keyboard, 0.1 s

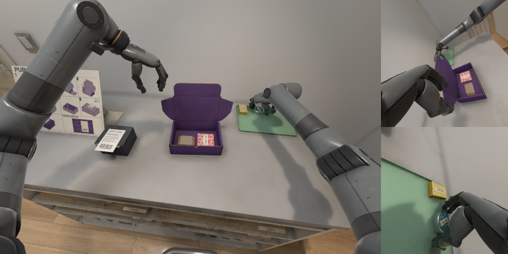R 384 508 639, 31 92 24, -62 0 79, 72, tips 17 2 124, 28 91 125, 6 91 125, -17 91 121. L -130 255 441, 0 100 0, -95 0 -32, 40, tips 17 -18 124, 26 -74 125, 6 -75 125, -15 -75 121. Base. Camera 1386, 0 71 70, 100 0 0

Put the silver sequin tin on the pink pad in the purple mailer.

R> f3 L> x1
